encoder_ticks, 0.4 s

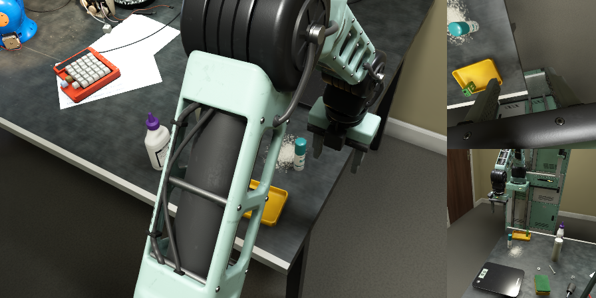R joints -8 36 -10 104 9 41 -7, 721 -115 194, -1 0 -100, 0 -100 0, 64. Torso joints 686. Camera 194 -252 885, 50 38 -78, 52 -85 -8
1955,2462,1934,3231,2151,2511,1971,64,686

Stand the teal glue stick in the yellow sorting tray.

1891,2588,1944,3074,2161,2540,2052,64,686
